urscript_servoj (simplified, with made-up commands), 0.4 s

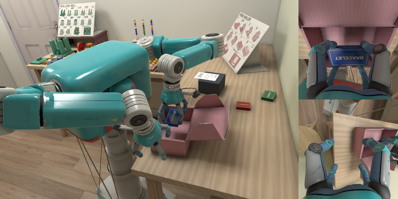R joints 115 63 -104 110 134 -58 -17, 400 -130 135, -15 37 -92, 38 88 29, 89, tips 0 -52 123, 51 0 123, 0 51 123, -51 0 123. L joints 91 37 -67 117 97 -94 -106, 341 61 102, -1 -1 -100, 91 -40 -1, 77, tips 0 46 123, 44 0 123, 0 -44 123, -43 0 123. Torso joints 380. Base. Camera 749 -489 609, -59 62 -52, 76 64 -11
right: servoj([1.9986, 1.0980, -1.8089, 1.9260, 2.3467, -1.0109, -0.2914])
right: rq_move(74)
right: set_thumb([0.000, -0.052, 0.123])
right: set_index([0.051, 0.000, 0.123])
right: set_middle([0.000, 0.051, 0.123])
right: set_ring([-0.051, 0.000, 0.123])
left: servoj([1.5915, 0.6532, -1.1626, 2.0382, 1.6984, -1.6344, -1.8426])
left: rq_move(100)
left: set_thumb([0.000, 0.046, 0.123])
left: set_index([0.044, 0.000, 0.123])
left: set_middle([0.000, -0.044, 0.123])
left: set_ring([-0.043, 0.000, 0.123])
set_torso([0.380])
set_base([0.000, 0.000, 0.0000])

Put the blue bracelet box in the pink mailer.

right: set_index([0.052, 0.000, 0.123])
right: set_ring([-0.052, 0.000, 0.123])
left: servoj([1.4955, 0.6257, -1.2496, 2.0522, 1.5589, -1.5701, -1.8360])
left: rq_move(129)
left: set_thumb([0.000, 0.042, 0.123])
left: set_index([0.034, -0.001, 0.122])
left: set_middle([0.001, -0.035, 0.122])
left: set_ring([-0.035, -0.001, 0.122])
